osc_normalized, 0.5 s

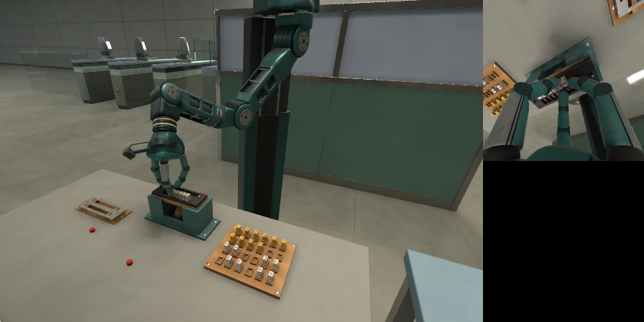R 330 -486 131, 0 0 -100, -97 24 0, 19, tips 0 -18 153, 16 9 153, -15 9 152. Base. Camera 938 -493 486, -85 30 -43, 33 94 2

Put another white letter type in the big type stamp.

[0.001, 0.005, 0.048, 0.000, 0.000, 0.000, 0.75, 0.000, 0.000, 0.000, 0.000, 0.000, 0.000, 0.000, 0.000, 0.000, 0.000, 0.000, 0.000]
